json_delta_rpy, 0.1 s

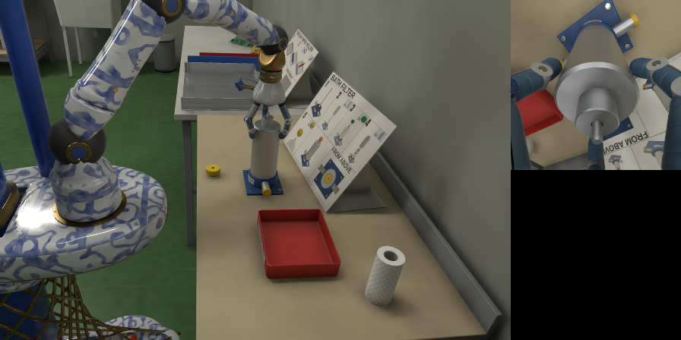R 513 202 183, 1 0 -100, 91 41 1, 77, tips 0 -47 147, 40 23 147, -40 23 147. Base. Camera 271 -787 691, 18 82 -54, 98 -18 6

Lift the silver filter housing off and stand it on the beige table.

{"arm": {"grip": 0.41, "thumb": {"thumb_x": 0.0, "thumb_y": 17.8, "thumb_z": -5.9}, "index": {"index_x": -27.8, "index_y": -15.3, "index_z": -9.0}, "middle": {"middle_x": 27.1, "middle_y": -16.2, "middle_z": -9.0}}}
